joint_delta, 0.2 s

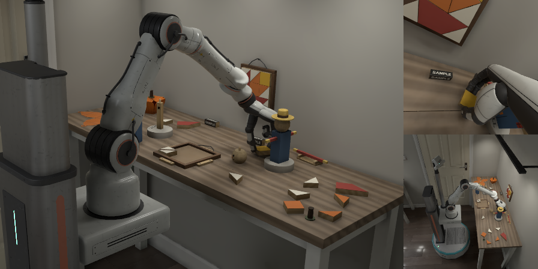R joints -6 26 98 -51 34 56, 740 13 831, 0 0 -100, 89 -45 0, 45, tips 21 33 177, 33 99 178, 9 100 178, -14 57 86, -30 57 78. Torso joints 403. Base. Camera -748 -1154 1499, 67 67 -32, 71 -70 3

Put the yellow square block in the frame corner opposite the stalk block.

R490462527479469526485t501510498i500495499m500495499r499501497l500501498
